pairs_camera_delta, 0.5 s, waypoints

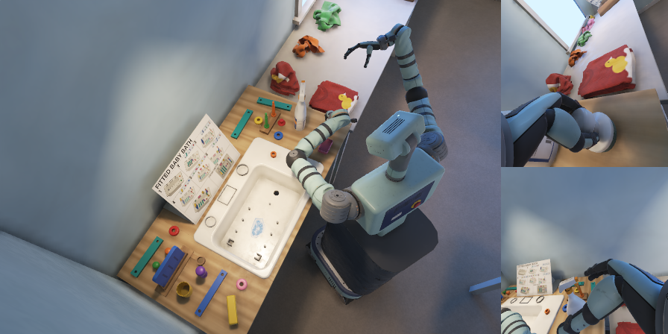R 457 -461 1491, -52 84 14, -77 -53 34, 81, tips 12 -9 103, 18 88 104, 3 89 106. L 408 -222 1755, 8 47 88, 27 84 -47, 21, tips 13 -22 104, 18 -57 105, 3 -55 105. Base. Camera 1597, -8 -47 -88

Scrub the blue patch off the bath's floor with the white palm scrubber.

R: position x=+0 y=+0 z=+0 thumb thumb_x=+0 thumb_y=+0 thumb_z=+0 index index_x=+0 index_y=+0 index_z=+0 middle middle_x=+0 middle_y=+0 middle_z=+0 | L: position x=-15 y=+1 z=-35 rotation rx=+0.5 ry=-0.3 rz=-0.3 grip=-15 thumb thumb_x=+2 thumb_y=-23 thumb_z=-8 index index_x=-1 index_y=+16 index_z=-5 middle middle_x=+1 middle_y=+8 middle_z=-3 | base forward=+0 left=+0 turn_left=+0.0
